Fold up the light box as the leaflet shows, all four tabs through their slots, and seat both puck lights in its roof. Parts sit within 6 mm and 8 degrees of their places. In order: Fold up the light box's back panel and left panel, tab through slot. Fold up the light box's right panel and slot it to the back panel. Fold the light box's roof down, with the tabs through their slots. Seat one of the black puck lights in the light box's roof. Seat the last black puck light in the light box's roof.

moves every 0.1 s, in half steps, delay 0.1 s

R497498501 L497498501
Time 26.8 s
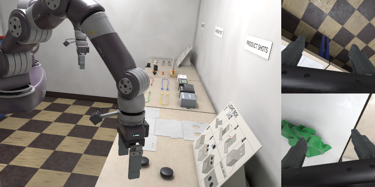C520 R498601386500600500468500595094e452498409 L414590604499600499469500595094e389481565

B502502498
B507508493
B513516487
B520524480
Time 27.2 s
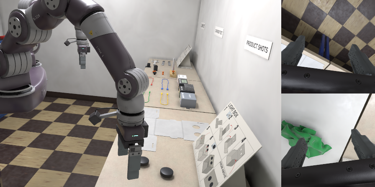C520 R497602385500600500469500595094e452498410 L416589605499600500470500595094e390481566

B527531474
B534537468
B539542463
B542546459
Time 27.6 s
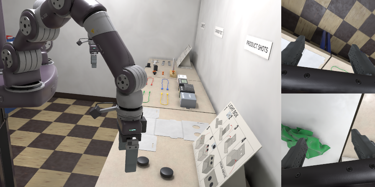C520 R497601393500600500477500597094e453498419 L433590618499600499478501597094e403481579

B545549456
B547551455
B548552454
B547552454
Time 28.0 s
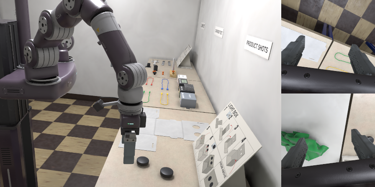C520 R497601402500600500489500599094e456498433 L463590633499600499490500600094e427481598

B546551455
B543548458
B539543462
L495498496 B534538467
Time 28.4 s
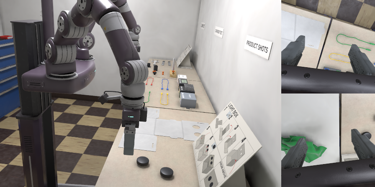C520 R498601412500600500502500600094e462498448 L494590646499600499503501600094e454481616

B529532472
L495496496 B523526478
B516519484
B509511491
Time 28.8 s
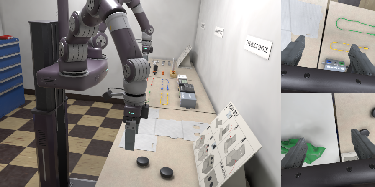C520 R500601418500600500510500600094e466498457 L514590651499600499511501599094e473481625

hold
hold
hold
hold
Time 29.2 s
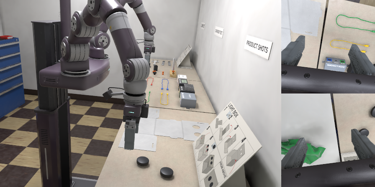C520 R499601418500600500511500599094e467498459 L515590651499600500512500599094e476481626

hold
hold
hold
hold
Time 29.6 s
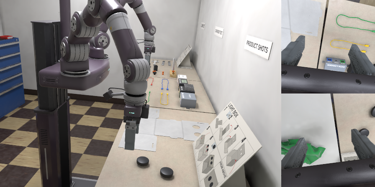C520 R500601418500600500511500599094e468498459 L516590651499600500512501599094e476481626

hold
hold
R504504515500496500500 L498510499500508500500
R513510533500492500494 L496522498500518500460
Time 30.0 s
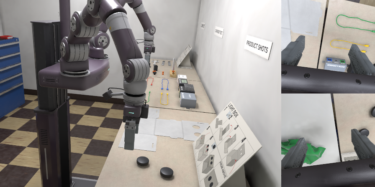C520 R500601418500600500511500599094e468498459 L516590651499600500512500599094e476481626

R524516557498482499500 L493538497500536500500
R532524579498470499468 L491554496500554500500
R541530601499456497500 L488572492500572500500
R549534613499448497500 L489584490501584498500
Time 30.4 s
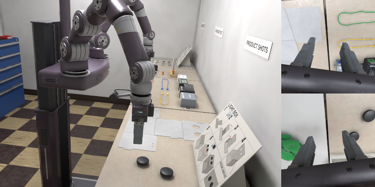C520 R505606431500600499494501600056e472497464 L515599650499600500542501591054e480485628

R550536620497446497500 L488596488501592498500
R550538620497448497500 L486604487501594498500
R550538620499450497500 L484610486500594500500
R550538620499450497500 L486612487501590498500
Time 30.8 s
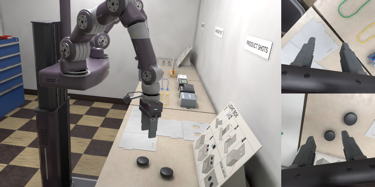C520 R516614456502600497457504590056e481498475 L512620647499600500589501546054e489496633

R552538621499452497500 L488610488501578498500
R553540619499454497500 L489602490501562498500
R554542617499454497500 L492586494501542498500
R554544617502454496500 L494566495501524498500
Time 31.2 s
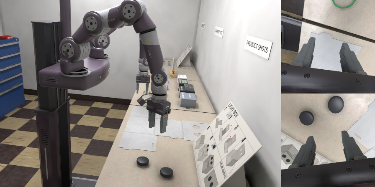C520 R527623481504600496430506571056e491503489 L510643645499600500600501496054e498515638

R554546616502452496500e527526541 L495544496501510498500e504544500
R555546614499450497500e542552575 L497526497e499528497
R558550613497450497500e539560578 Le498512499
R559552611499452497500e534568573
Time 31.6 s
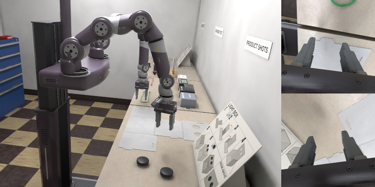C520 R538632505506600497410507542056e500513505 L509652644500600500599500489054e500525639

R557556601499458497500e525576565 Le502500501
R555554590500466496500 L498498499
R548548573502476496500
R537538554501486498500
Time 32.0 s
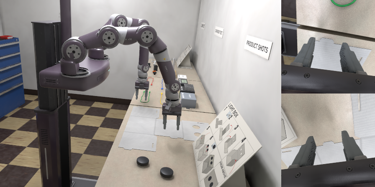C520 R550644526508600498402508516056e506528519 L510652645500600500599500489054e501525639

R524526533501494498500
R516516518
R508506506
hold
